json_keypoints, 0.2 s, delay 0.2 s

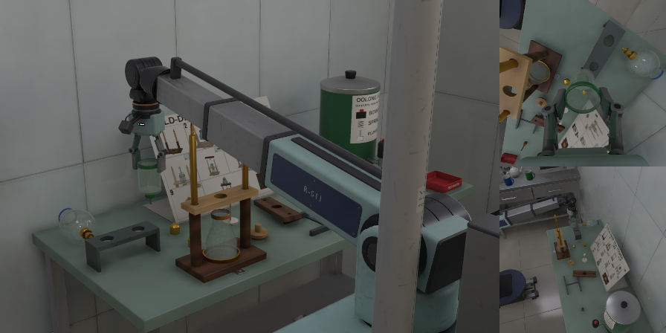R 851 -16 243, 0 0 -100, 87 50 0, 55. Base. Camera -512 799 791, 72 -60 -33, -64 -77 0
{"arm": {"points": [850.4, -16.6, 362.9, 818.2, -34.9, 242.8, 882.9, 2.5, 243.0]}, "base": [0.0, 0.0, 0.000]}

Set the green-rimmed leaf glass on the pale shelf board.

{"arm": {"points": [764.8, -81.4, 406.2, 736.9, -97.4, 286.1, 792.8, -64.5, 286.3]}}
